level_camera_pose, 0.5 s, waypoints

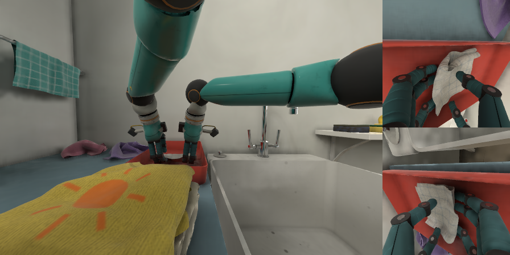R -10 125 470, -13 86 49, -5 49 -87, 32, tips 0 -27 145, 12 23 146, -12 22 146. L -107 125 475, 15 86 48, -1 -49 87, 35, tips 0 27 145, 12 -26 146, -12 -24 146. Base. Head -3 3. Camera 159, 0 5 100, 100 0 0
R497531367487586549495549413032t500500500i500500500m500500500 L473531369515586548499451587035t500500500i500500500m500500500 B500500500 E500500

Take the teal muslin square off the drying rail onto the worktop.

R497530364487586549496549413046t500495500i500509501m500508500 L473530365514586549499451587045t500505500i500495500m500493500 E501501
